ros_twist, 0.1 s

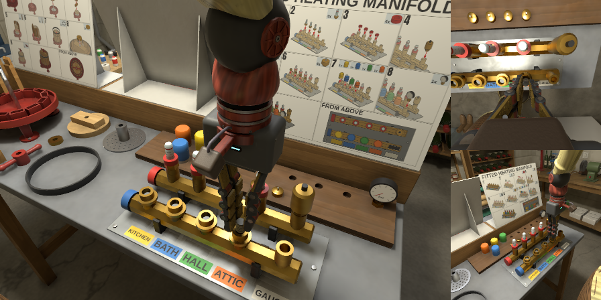R 380 -290 968, 0 0 -100, -27 -96 0, 13. Base. Camera 86 -332 1322, 78 17 -60, 21 -98 -2

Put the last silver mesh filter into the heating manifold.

twist: {linear: {x: 0.002, y: -0.001, z: -0.019}, angular: {x: 0.00, y: 0.00, z: 0.00}}
gripper: {position: 0.000}
cmd_vel: {linear: {x: 0.000, y: 0.000}, angular: {z: 0.00}}
